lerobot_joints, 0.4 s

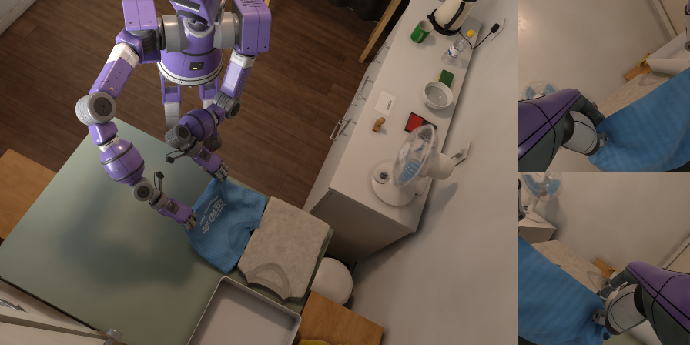R joints 112 36 -133 74 -149 -18 -116, 616 -119 953, 23 29 -93, 58 72 37, 0, tips 20 42 123, 27 58 125, 2 56 126, -13 50 122. L joints 41 -13 -49 90 -55 -115 74, 462 4 952, 23 29 -93, -59 -72 -37, 3, tips 15 -54 120, 21 -71 125, 4 -71 125, -12 -69 121. Torso joints 493. Base. Camera 1041 -210 2426, -35 24 -91, 22 96 16
{"right_j1.pos": 111.5, "right_j2.pos": 35.9, "right_j3.pos": -132.6, "right_j4.pos": 74.0, "right_j5.pos": -148.8, "right_j6.pos": -17.7, "right_j7.pos": -115.6, "right_grip.pos": 0, "right_thumb_x.pos": 20.5, "right_thumb_y.pos": 42.0, "right_thumb_z.pos": 123.1, "right_index_x.pos": 27.3, "right_index_y.pos": 57.8, "right_index_z.pos": 125.4, "right_middle_x.pos": 2.4, "right_middle_y.pos": 56.3, "right_middle_z.pos": 126.4, "right_ring_x.pos": -12.7, "right_ring_y.pos": 50.0, "right_ring_z.pos": 121.6, "left_j1.pos": 41.4, "left_j2.pos": -13.3, "left_j3.pos": -48.7, "left_j4.pos": 89.8, "left_j5.pos": -55.1, "left_j6.pos": -114.6, "left_j7.pos": 74.3, "left_grip.pos": 3, "left_thumb_x.pos": 15.0, "left_thumb_y.pos": -53.7, "left_thumb_z.pos": 120.3, "left_index_x.pos": 21.3, "left_index_y.pos": -71.5, "left_index_z.pos": 125.1, "left_middle_x.pos": 4.4, "left_middle_y.pos": -71.0, "left_middle_z.pos": 124.9, "left_ring_x.pos": -12.1, "left_ring_y.pos": -68.8, "left_ring_z.pos": 121.4, "t1.pos": 492.6, "forward.pos": 0.0, "left.pos": 0.0, "turn_left.pos": 0.0}

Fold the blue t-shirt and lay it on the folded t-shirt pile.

{"right_j1.pos": 107.4, "right_j2.pos": 41.5, "right_j3.pos": -131.5, "right_j4.pos": 76.6, "right_j5.pos": -150.2, "right_j6.pos": -17.8, "right_j7.pos": -120.5, "right_grip.pos": 0, "right_thumb_x.pos": 19.9, "right_thumb_y.pos": 71.2, "right_thumb_z.pos": 107.0, "right_index_x.pos": 20.3, "right_index_y.pos": 38.6, "right_index_z.pos": 116.8, "right_middle_x.pos": 4.5, "right_middle_y.pos": 43.0, "right_middle_z.pos": 119.5, "right_ring_x.pos": -12.2, "right_ring_y.pos": 50.4, "right_ring_z.pos": 122.1, "left_j1.pos": 38.8, "left_j2.pos": -15.7, "left_j3.pos": -53.5, "left_j4.pos": 83.9, "left_j5.pos": -53.0, "left_j6.pos": -115.1, "left_j7.pos": 83.0, "left_grip.pos": 0, "left_thumb_x.pos": 19.5, "left_thumb_y.pos": -76.0, "left_thumb_z.pos": 106.4, "left_index_x.pos": 20.7, "left_index_y.pos": -54.0, "left_index_z.pos": 120.6, "left_middle_x.pos": 4.7, "left_middle_y.pos": -62.2, "left_middle_z.pos": 122.2, "left_ring_x.pos": -12.0, "left_ring_y.pos": -67.8, "left_ring_z.pos": 121.2, "t1.pos": 492.0, "forward.pos": 0.0, "left.pos": 0.1, "turn_left.pos": 0.0}
